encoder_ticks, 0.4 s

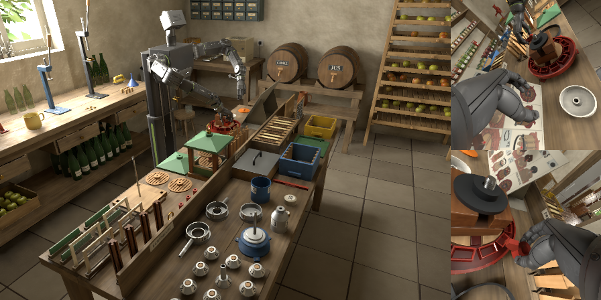R joints 90 39 -125 106 44 -26 51, 493 -86 121, 1 0 -100, 68 73 1, 25, tips 13 19 104, 20 56 105, 5 57 105, -9 36 47, -18 35 42. L joints 99 73 -124 116 100 -32 -31, 431 244 179, 0 0 -100, -48 88 0, 47, tips 12 -9 105, 20 -68 105, 5 -69 106, -8 -34 56, -18 -33 50. Torso joints 839. Base. Camera 1334 -1715 907, -41 78 -47, 89 46 -2
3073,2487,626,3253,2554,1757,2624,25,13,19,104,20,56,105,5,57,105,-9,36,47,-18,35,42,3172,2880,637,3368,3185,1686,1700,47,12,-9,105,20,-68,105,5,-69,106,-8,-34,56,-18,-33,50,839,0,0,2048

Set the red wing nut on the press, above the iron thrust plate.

3110,2443,723,3412,2541,1538,2783,10,14,41,97,18,45,102,5,46,101,-9,36,47,-18,35,42,3165,2876,634,3364,3183,1695,1697,47,12,-10,105,20,-69,105,5,-69,106,-8,-34,56,-18,-33,50,844,0,0,2048
